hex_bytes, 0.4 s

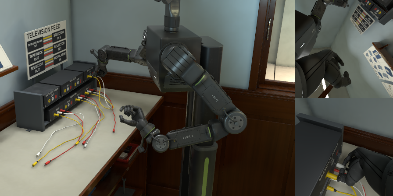R -304 753 2307, -55 82 -15, 34 39 86, 2, tips 15 27 91, 16 46 91, 6 37 56, -8 35 50, -18 34 46. L -91 601 1403, -89 -41 -21, 2 43 -90, 11, tips 14 -23 91, 14 -56 92, 6 -37 63, -8 -34 56, -18 -33 50. Base. Camera 892, 1 36 93, 100 -3 0

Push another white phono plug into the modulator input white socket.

81380680E800800800FEC800800800800800800800800800800800800800800800800800800800800800DE5800800800800800800800800800800800800800800800800800800
